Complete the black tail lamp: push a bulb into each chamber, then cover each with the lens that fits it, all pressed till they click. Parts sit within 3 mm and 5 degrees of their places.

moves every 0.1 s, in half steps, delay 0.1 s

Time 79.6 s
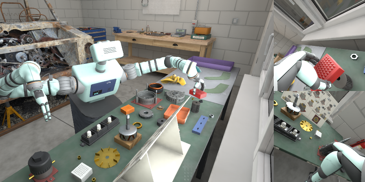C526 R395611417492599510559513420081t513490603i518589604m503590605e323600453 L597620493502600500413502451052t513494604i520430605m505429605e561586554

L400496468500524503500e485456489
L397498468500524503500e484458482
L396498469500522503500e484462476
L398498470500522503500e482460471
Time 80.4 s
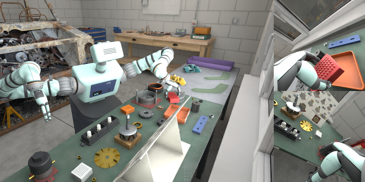C526 R395611417492599510559513420081t513490603i518589604m503590605e323601452 L553620479501600500401501484052t513494604i520430605m505429605e554569547

L398498470501522501500
L397498471500524503500e464466444
L397498471500524503500e458464444
L398496470499524501500e454470439
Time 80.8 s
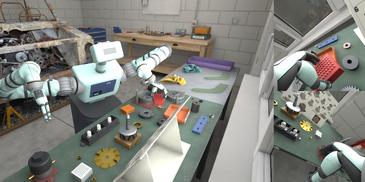C526 R395611417492599510559513420081t513490603i518589604m503590605e323601452 L531620472501600501400501502052t513494604i520430605m505429605e547562536

L398498470499524501500
L398498470500524503500
L398500470500522503500
L398498470500522503500
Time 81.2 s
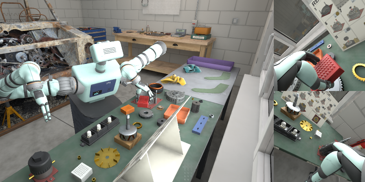C526 R395611417492599510559513420081t513490603i518589604m503590605e323601452 L509620465501600501402501519052t513494604i520430605m505429605e536556523

L398498470500524503500
L398498470499524501500e444506440
L400500471499524501500
L400506471500524503500
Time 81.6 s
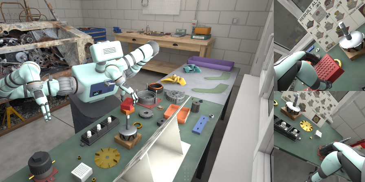C526 R395611417492599510559513420081t513490603i518589604m503590605e323601452 L487620458501600501407501536052t513494604i520430605m505429605e523554510

L401512470500524503500
L410522473499522501500e444530445
L425534478499518501500e456538451
L453540486499514501500e474538462
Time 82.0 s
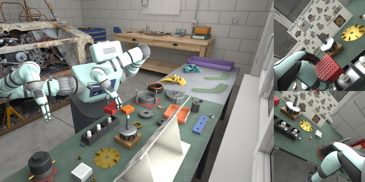C526 R395611417492599510559513420081t513490603i518589604m503590605e323601452 L467624452502600501414501551052t513494604i520430605m505429605e509556499

L478536496
L491522502
hold
hold
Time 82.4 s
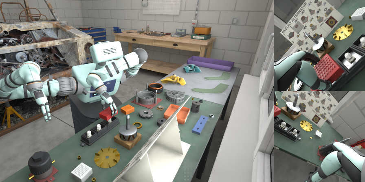C526 R395611417492599510559513420081t513490603i518589604m503590605e324601452 L462631450501600501416501555052t513494604i520430605m505429605e505561494

hold
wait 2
L503496500500502500500
L506498500
hold
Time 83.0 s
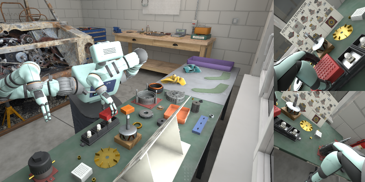C526 R395611417493599510559513420081t513490603i518589604m503590605e323601452 L462631450501600501417501555052t513494604i520430605m505429605e505562494

hold
L500496503
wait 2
L501498501499500501500
L501504501499502501500
L501514501
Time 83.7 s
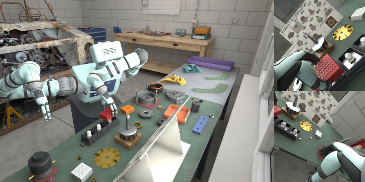C526 R395611417493599510559513420081t513490603i518589604m503590605e323601452 L463631450501600500417500556052t513494604i520430605m505429605e506562494

L500520503
L500522503
L500520503
L500512503
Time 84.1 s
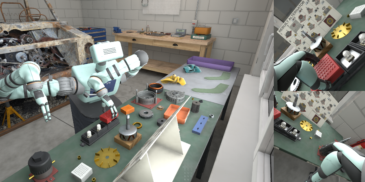C526 R395611417493599510559513420081t513490603i518589604m503590605e323601452 L463636450501600500417500556052t513494604i520430605m505429605e506564492

L500506503
L500504503
L500504503
hold
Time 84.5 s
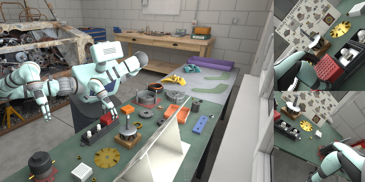C526 R395611417493599510559513420081t513490603i518589604m503590605e323601452 L463638450501600500417500556052t513494604i520429605m505429605e506566491

hold
L500502503
L500510503t502461490i498522496m500520495
L500514503t503458489i498523496m500521495
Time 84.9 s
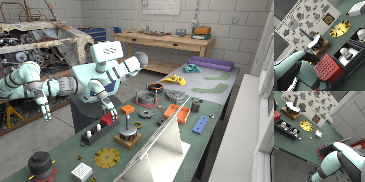C526 R395611417493599510559513420081t513490603i518589604m503590605e323601452 L463639449501600500418501557052t513494604i520429605m505429605e506566491

L500520503t503458488m500521494
L501526504500500500500t504458488
L501530504
L500528503
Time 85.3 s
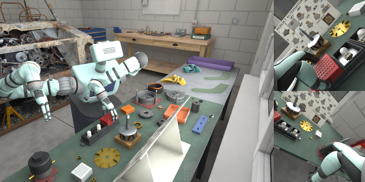C526 R395611418493599510559512420081t513490603i518589604m503590605e323601452 L463640449501600499417501556051t513493604i520429605m505429605e506567491

L500528503
hold
hold
L500516503
L500506503
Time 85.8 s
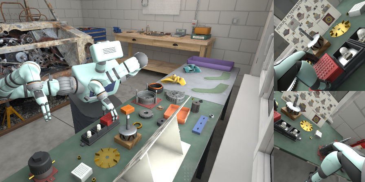C526 R395611418493599510559512420081t513490603i518589604m503590605e324601452 L463640449501600498417501556051t513493604i520430605m505429604e506567491

L500498503
L501490504
L500490506
L498490504
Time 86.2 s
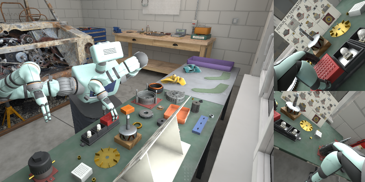C526 R395611417492599510559513420081t513490603i518589604m503590605e324601452 L463639449501600500417501556051t513494604i520430605m506430605e506566491

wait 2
Lt502467493i499517498m499516497
L500492503t500488500i500506500m500506500
Lt500501500i500499500m500499500
Lt500501500
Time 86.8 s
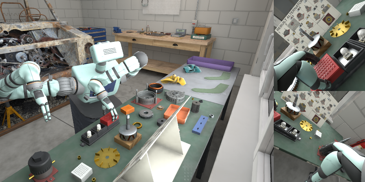C526 R395611417493599510559512420081t513490603i518589604m503590605e323601452 L463639449501600499417501556054t513495605i520428605m505428606e505565492

Lt500502500i500499500m500499500
Lt500502500i500498500m500498500
Lt500506499i500495500m500495500
Li500492500m500492500
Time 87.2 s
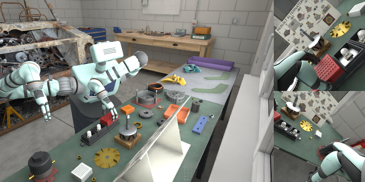C526 R395611417493599510559513420081t513490603i518589604m503590605e323601452 L463638450501600499418501557058t513497605i520426605m506426606e505565492

Lt500502500i500495500m500495500
Li499500500m500499500
Lt500498501i500503500m500503500
hold
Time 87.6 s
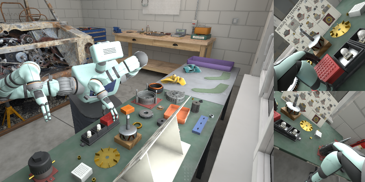C526 R395611417493599510559513420081t513490603i518589604m503590605e323601452 L463639450501600500417501557067t513500604i520421606m506421606e505565492

hold
L500476503t500499500
L504452504
L522436513500504500500
L542434524500508500500
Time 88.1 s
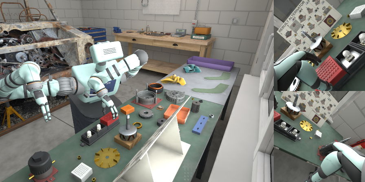C526 R395611417493599510559513420081t513490603i518589604m503590605e323601452 L463634450501600500417501556063t513499605i520423606m506423606e506562494

L564446534500510500500e578488546
L581462541500512500500
L588476542501512499500
L589482544501512499500
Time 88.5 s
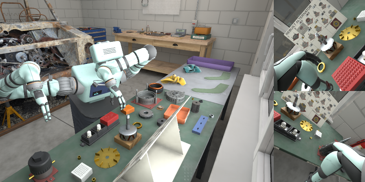C526 R395611417493599510559513420081t513490603i518589604m503590605e323601452 L476622456500600499422501563063t513499605i520423606m506423606e522558505

L591486545500512500500e596532573
L591490545500512500500e593542578
L591492545501512499500e584542589
L589490547501512499500e571546595
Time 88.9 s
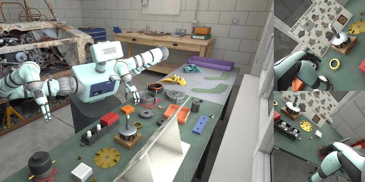C526 R395611417493599510559512420081t513490603i518589604m503590605e323601452 L496620465500600499429501570063t513499605i520423606m506423606e542563522

L591490545501512499500
L591490545501512499500
L589490544501512499500
L588490545501512499500
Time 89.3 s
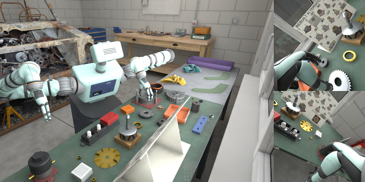C526 R395611417493599510559513420081t513490603i518589604m503590605e323601452 L516618475500600499436501577063t513499605i520423606m506423606e556574545

L589490547500512500500
L589488544500512500500
L584490541501512499500
L576492537501510499500
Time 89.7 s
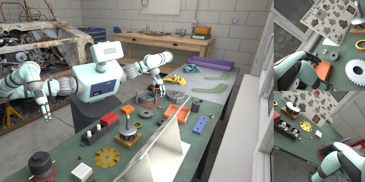C526 R395611417493599510559512420081t513490603i518589604m503590605e323601452 L536616484500600499443500582063t513499605i520423606m506423606e557582570

L558492529501506499500
L540492521500504500500
L519496513
L505498506
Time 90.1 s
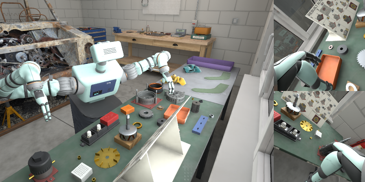C526 R395611417493599510559513420081t513490603i518589604m503590605e323601452 L549615491499600500448500585063t513499605i520423606m506423606e554584583

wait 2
L499496501
hold
L497496500
hold
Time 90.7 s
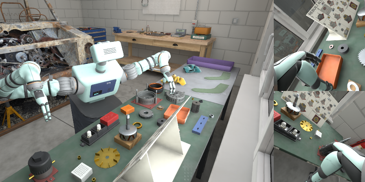C526 R395611417492599510559513420081t513490603i518589604m503590605e323601452 L550615491500600500448500585063t513499605i520423606m506423606e554584584

hold
hold
R498492504499500499500e500490503 L498490504
R497478505e495474507 L497476505499500499500e499482499
R497462505499500499500e494452511 L497460505e496464501
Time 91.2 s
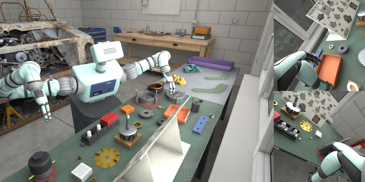C526 R395610417493599510559512420081t513490603i518589604m503590605e323599453 L550614491500600500448500585063t513499605i520423606m506423606e553582584

R497450505e494440508 L497450505499500499500e497456500
R497446505e497438505 L497446505e497454497
R499452501e496442504 L500454503e499458496
R500460500e496446504 L500460500e499458496
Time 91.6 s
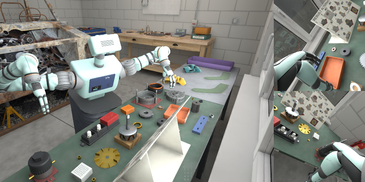C526 R395601418494599509559511420081t513490603i518589604m503590605e322589455 L549604492501600499448501585063t513499605i520423606m506423606e552575584

R501460501497500500500e495446507 L500462500e499458499
R500460503e495446507 L499460501e499460499
R499460501500500500500e497446505 L499460501e500460497
R499458501e498442504 L501458501e497460497
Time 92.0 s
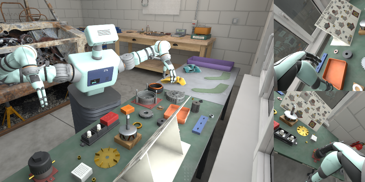C526 R395592418494599508559511420081t513490603i518589604m503590605e321578456 L549595492500600499448501585063t513499605i520423606m506423606e552565584

R501462501e498446504 L501464501e497464497
R500466500e499452501 L500468500e499470496
R500464500500500500500e499448501 L500466500e500468494
R500466500e498442504 L500468500500500500500e499466496
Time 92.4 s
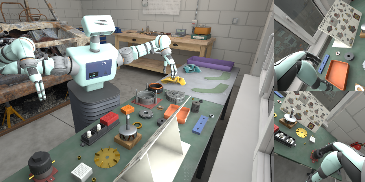C526 R395584418493599509559511420081t513490603i518589604m503590605e320566458 L549588492501600499448501585063t513499605i520423606m506423606e551557584

R501478501500500500500e498452504 L500478500e499474493
R503492500501500501500e503476497 L500494500501500501500
R501498499 L501502499
hold
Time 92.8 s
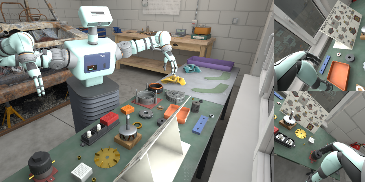C526 R395580418493599510559512420081t513490603i518589604m503590605e319557458 L549583491500600500448500585063t513499605i520423606m506423606e551551584

hold
hold
hold
Re503510492
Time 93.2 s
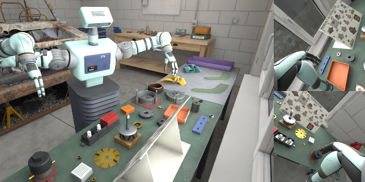C526 R395580417493599510559513420081t513490603i518589604m503590605e319557458 L550584491500600500448500585063t513499605i520423606m506423606e551552584

Re508520485
Re508528482
Re510532481
Re511534479
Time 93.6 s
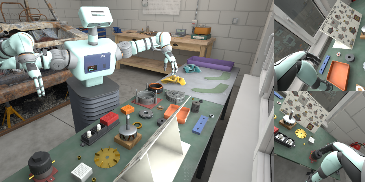C526 R395580417493599510559512420081t513490603i518589604m503590605e320562456 L550584491500600500448500585063t513499605i520423606m506423606e551552584

Re514538477
Re517538477 Le501502499
R504498504t500503501i500497501m500497500e520532477
R521504511t500505501i500495501m500495500e514512482
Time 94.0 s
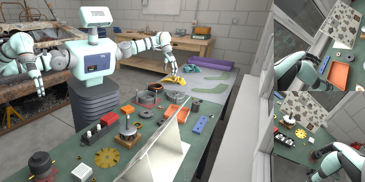C526 R395580417493599510559512420081t513490603i518589604m503590605e323570451 L550584491500600500448500585063t513499605i520423606m506423606e551552584

R543514521499498499500m500495500
R565522531t500507502i500495501
R577526539499498499500t500517502i500488501m500494500
R574526539497496497500t500500499i500500499m500499500e527438482
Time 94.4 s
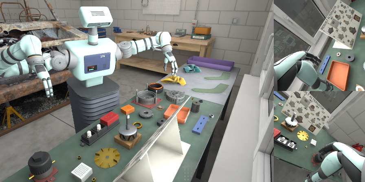C526 R404584421493599509559512421077t513495605i518584605m503585605e327568447 L550584491500600500448500585063t513499605i520423606m506423606e551552584

R567524534t500496499i500503499e534446478
R564524534499498496500e549486459
R573528540e575538434 Le500500497
R584532546499498496500
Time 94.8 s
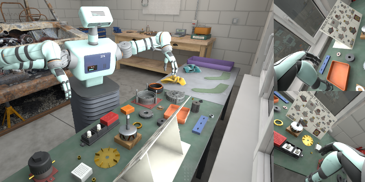C526 R420590428493599508561510421074t513496605i518583605m503583605e335558442 L550584491500600500448500585063t513499605i520423606m506423606e551552584

R588532548497496497500
R586530552496496496500
R583532555497496497500
R579534556497496497500e617538472
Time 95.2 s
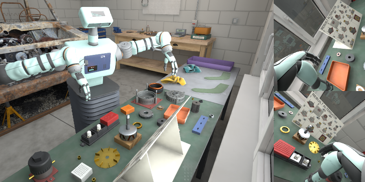C526 R439598438495600506563508422076t513495605i518583605m503583605e358568427 L550584491500600500448500585063t513499605i520423606m506423606e551552584

R577536557e616538483
R574536560499498496500e612532494
R573536564e612528503
R568536568499498496500e608526511
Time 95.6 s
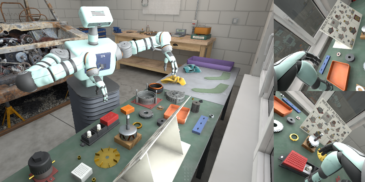C526 R456606450496600504564505424076t513495605i518583605m503583605e384574423 L550584491500600500448500585063t513499605i520423606m506423606e551551584

R564536572497496497500e604524521
R558536574497496497500e597522529
R553536578e593524536
R549542580500498497500
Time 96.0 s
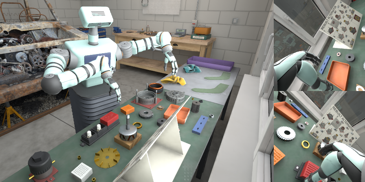C526 R471615466497600502566503425076t513495605i518583605m503583605e408578427 L550584491500600500448500585063t513499605i520423606m506423606e550551584

R548546575499496496500
R542552569
R535558557500498497500e544560547
R526558541500498497500
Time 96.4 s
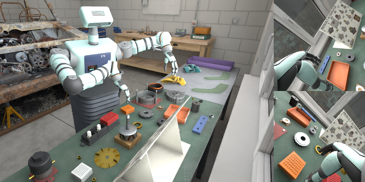C526 R482626482499600500567501426076t513495605i518583605m503583605e426584437 L550584491500600500448500585063t513499605i520423606m506423606e551551584

R513552523500498497500
R502538509
R497516503
hold
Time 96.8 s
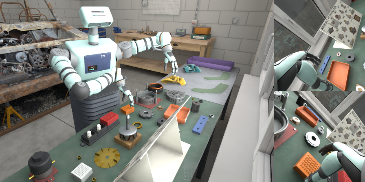C526 R487638488500600500568500427076t513495605i518583605m503583605e429595443 L550584491500600500448500585063t513499605i520423606m506423606e551551584

hold
R497498500
hold
R496498498t500504500i500496500m500496500
